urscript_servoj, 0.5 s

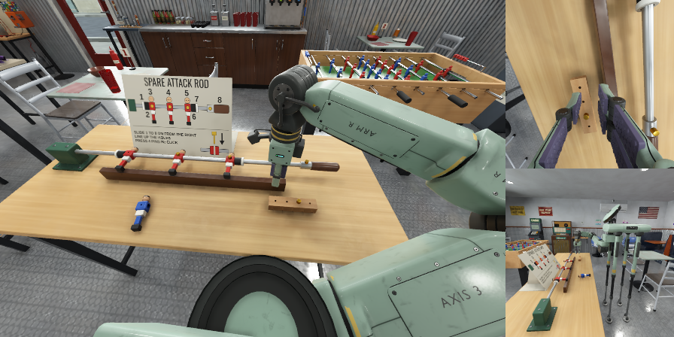R joints 76 108 -65 129 -61 96 -21, 550 -30 119, 0 1 -100, 98 -18 0, 25. Torso joints 604. Base. Camera 235 8 493, 67 7 -74, 10 -99 0
servoj([1.3246, 1.8782, -1.1407, 2.2529, -1.0566, 1.6790, -0.3636])
rq_move(202)
set_torso([0.604])
set_base([0.000, 0.000, 0.0000])

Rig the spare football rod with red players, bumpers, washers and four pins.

servoj([1.5643, 1.8158, -1.2084, 2.3211, -1.1393, 1.6516, -0.2473])
set_base([0.000, 0.000, 0.0003])
